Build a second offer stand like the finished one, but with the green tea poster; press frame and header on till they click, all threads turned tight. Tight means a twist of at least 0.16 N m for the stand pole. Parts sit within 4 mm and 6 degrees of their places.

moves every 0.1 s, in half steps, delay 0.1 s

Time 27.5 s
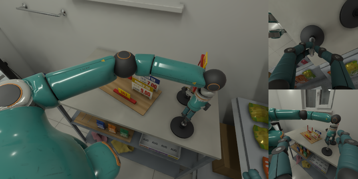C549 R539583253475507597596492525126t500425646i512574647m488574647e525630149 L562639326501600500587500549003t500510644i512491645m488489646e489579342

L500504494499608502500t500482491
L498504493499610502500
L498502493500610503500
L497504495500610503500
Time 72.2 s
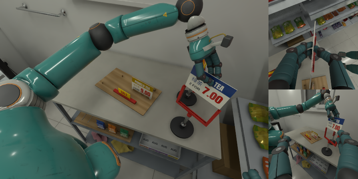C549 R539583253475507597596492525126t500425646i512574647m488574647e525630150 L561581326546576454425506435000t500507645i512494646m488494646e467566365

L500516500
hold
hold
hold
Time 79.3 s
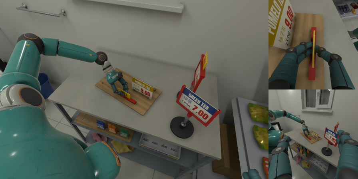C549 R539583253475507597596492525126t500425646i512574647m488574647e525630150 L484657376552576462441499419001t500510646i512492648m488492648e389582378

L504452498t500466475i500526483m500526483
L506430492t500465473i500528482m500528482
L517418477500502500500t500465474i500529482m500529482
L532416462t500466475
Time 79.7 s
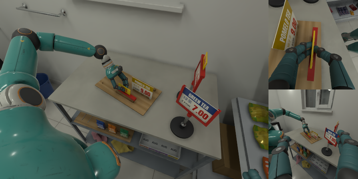C549 R539583253475507597596492525126t500425646i512574647m488574647e525630150 L485644375552576462441500419000t500507644i512493646m488493646e388576377

L544426445501504498500
L551440436503506500500
L557450430501508498500
L561452428501508498500
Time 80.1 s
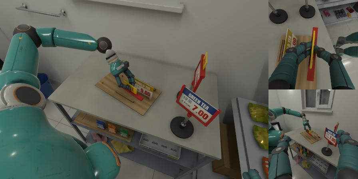C549 R539583253475507597596492525126t500425646i512574647m488574647e525630150 L495629362550577461438501422000t500507644i512493646m488493646e391573378

L562452430501506498500
L563452432503506497500e568510516
L567452436503506497500e578508513
L572452440501506498500e589510510
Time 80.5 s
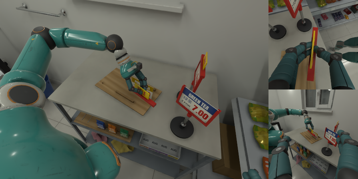C549 R539583253475507597596492525126t500425646i512574647m488574647e525630149 L511618345549577459433503426000t500507644i512493646m488493646e409577382

L575450446501506498500e595506505
L578454448501506498500
L580452452503506497500
L583450458503504497500
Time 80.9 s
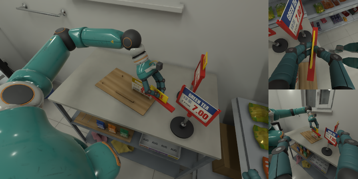C549 R539583253475507597596492525126t500425646i512574647m488574647e525630149 L525608334548577457430504429000t500507644i512493646m488493646e425578383

L585454462501504498500
L586454463501506498500
L584454466503506497500
L580456468503506497500
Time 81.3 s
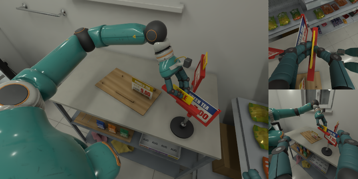C549 R539583253475507597596492525126t500425646i512574647m488574647e525630149 L544597326547577456427506432000t500507644i512493646m488493646e448576377

L564466473
L544476482501502498500
L522488492
hold
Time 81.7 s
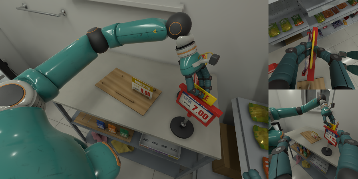C549 R539583252475507597596492525126t500425646i512574647m488574647e525630149 L557591321546577456425507434000t500507644i512493646m488493646e463572370

hold
hold
L508500509498500499500
L514502520
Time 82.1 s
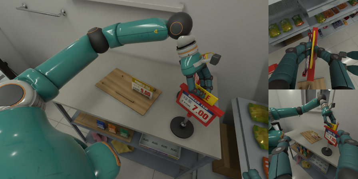C549 R539583253475507597596492525126t500425646i512574647m488574647e525630149 L557591321547576456425507434000t500507644i512493646m488493646e463571369

L517506523498498499500
L516510521498498499500
L510514513
L502514504
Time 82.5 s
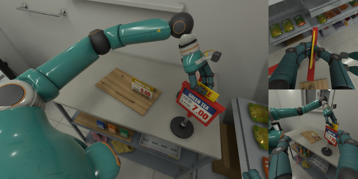C549 R539583253475507597596492525126t500425646i512574647m488574647e525630149 L561593326548575455426507433000t500507644i512493646m488493646e465573369

L500514500
L500514500
hold
hold
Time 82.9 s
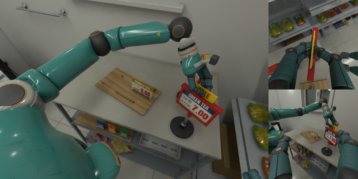C549 R539583253475507597596492525126t500425646i512574647m488574647e525630149 L561595326548576455426507433000t500507644i512493646m488493646e464575369

hold
L500502500t500467477
L500508500
L500512500
L500514500499500502500
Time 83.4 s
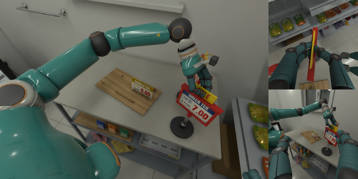C549 R539583253475507597596492525126t500425646i512574647m488574647e525630149 L561596326548575455426507433000t500507644i512493646m488493646e464575369

L500518500
L500524500
L500528500e497504503
L500532500t500466475
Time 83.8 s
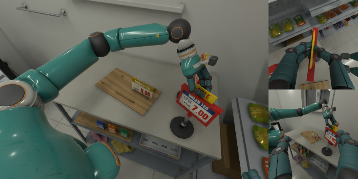C549 R539583252475507597596492525126t500425646i512574647m488574647e525630150 L561596326549574454426507433000t500507644i512493646m488493646e464576369

L500536500
L500542500
L500544500
R504502501 L502502501500500503500
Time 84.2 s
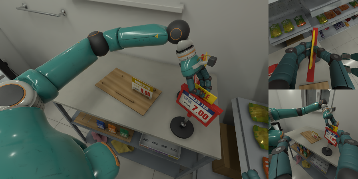C549 R539583252475507597596492525126t500425646i512574647m488574647e525630150 L561596326550574454426508433000t500506644i512492646m488493646e463575370

L503500503502500504500
R502496501
hold
hold
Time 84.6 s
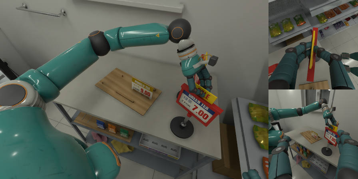C549 R539583253475507597596492525126t500425646i512574647m488574647e525631150 L561596326549575455426507433000t500506644i512493646m488493646e464575370

hold
L500498500500500503500
L500496500
L501494498
hold
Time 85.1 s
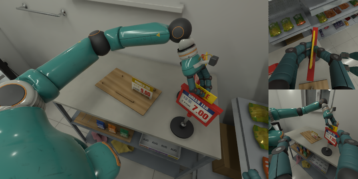C549 R539583253475507597596492525126t500425646i512574647m488574647e525630150 L561596326548575455426507433000t500506644i512493646m488492646e464574369

hold
L500500500
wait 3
L500496500t500469478i500526485m500527485
L500494500t500485492i500513494m500513494
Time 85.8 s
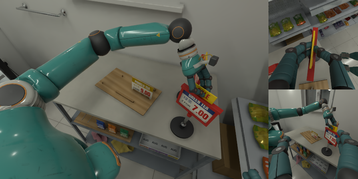C549 R539583253475507597596491525126t500425646i512574647m488574647e525630150 L561596326548575455426507433000t500507644i512493646m488492646e464574369

L500492500t500501500i500500501m500499500
L500490500t500502500i500498500m500498500
L498482499t500502500i500497500m500497500
L497474500t500502499i500496499m500496500
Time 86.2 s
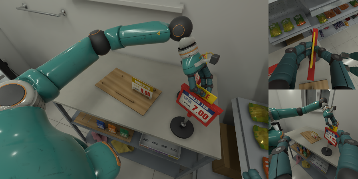C549 R539583253475507597596491525126t500425646i512574647m488574647e525630150 L561594326548575455426507433002t500510645i512491647m488490646e464574369

L496452502t500510500i500490500m500491500
L489430504t500518501i500482500m500483500
L467426508t500521501i500480500m500480500
L442432513
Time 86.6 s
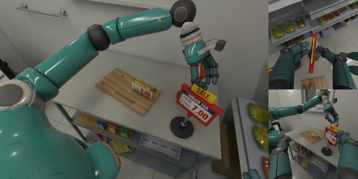C549 R539583253475507597596492525126t500425646i512574647m488574647e525630150 L557580327548575455426507433033t500525645i512475647m488476647e463566369

L426440516
L423448516t500504500
L437464512
L457476508t500501500
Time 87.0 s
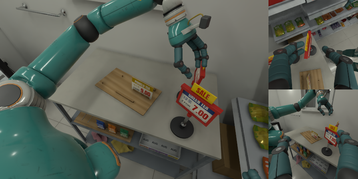C549 R539583253475507597596492525126t500425646i512574647m488574647e525630150 L543569330548575455426507433049t500534645i512468646m488467647e454562373

L481488504
hold
L500500500
hold
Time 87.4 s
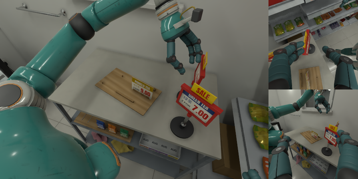C549 R539583253475507597596492525126t500425646i512574647m488574647e525630150 L539567330548575455426507433050t500534645i512467646m488467647e450561375

R500500500
hold
hold
hold
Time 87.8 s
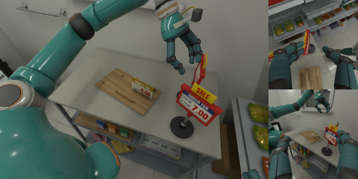C549 R539583253475507597596492525126t500425646i512574647m488574647e525630150 L539566330548575455426507433050t500534645i512467646m488467647e450561375

hold
hold
hold
hold
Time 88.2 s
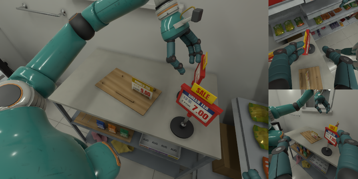C549 R539583253475507597596492525126t500425646i512574647m488574647e525630150 L539567330548575455426507433050t500534645i512467646m488467647e450561375

done
